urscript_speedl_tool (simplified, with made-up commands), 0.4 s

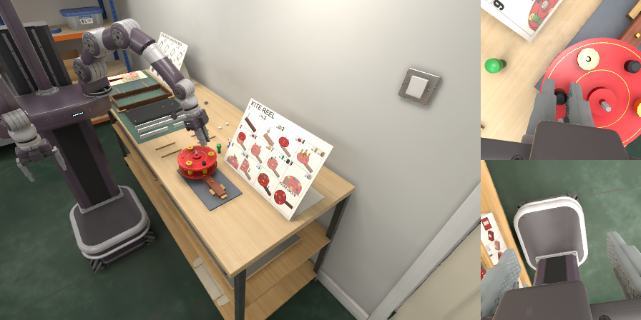R -715 656 724, 0 100 0, -80 0 -60, 94. L -144 626 884, 29 95 -13, -42 0 -91, 15. Base. Camera 755, 0 64 77, 100 0 0

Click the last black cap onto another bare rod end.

right: speedl(in_tool([0.000, 0.000, 0.000, 0.00, 0.00, 0.00]), a=5)
right: rq_move(0)
left: speedl(in_tool([-0.002, 0.000, 0.002, 0.00, 0.00, 0.00]), a=5)
left: rq_move(255)
set_base([0.000, 0.000, 0.000])
